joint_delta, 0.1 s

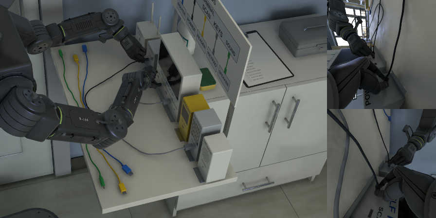R joints 49 -1 -71 56 22 -27 -32, 617 132 899, 73 -6 -68, 8 100 0, 0, tips 14 30 104, 13 49 106, 6 38 53, -8 36 47, -18 35 43. L joints 31 24 -6 58 76 -67 -132, 629 276 898, 70 -9 -71, 12 99 0, 1, tips 15 -28 104, 14 -46 105, 6 -37 54, -8 -36 47, -18 -35 43. Torso joints 827. Base. Camera -85 -1143 2263, 35 60 -72, 90 -42 9

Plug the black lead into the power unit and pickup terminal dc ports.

R510494494471520517487499t502532483i507468481m500500500r500500500l500500500 L520493497465500505483499t501470485i506531480m500499499r500500501l500500500 B500500500
